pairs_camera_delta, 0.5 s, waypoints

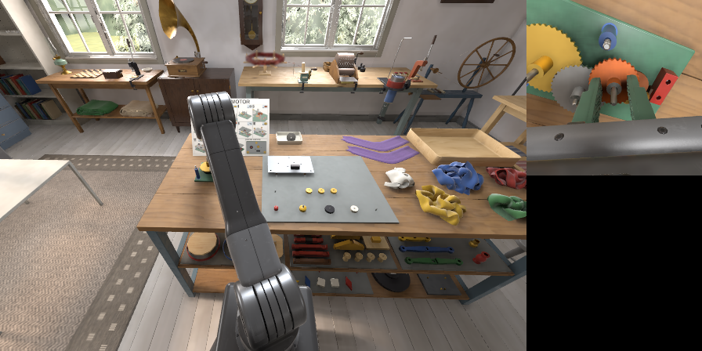R -189 -69 1003, 0 75 66, 92 -26 30, 28. Base. Head 3 41. Camera 679, 0 -75 -66

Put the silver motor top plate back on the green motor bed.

position x=+1 y=-24 z=-22 | base forward=+0 left=+0 turn_left=+0.0 | head pan=-0.1 tilt=+0.0
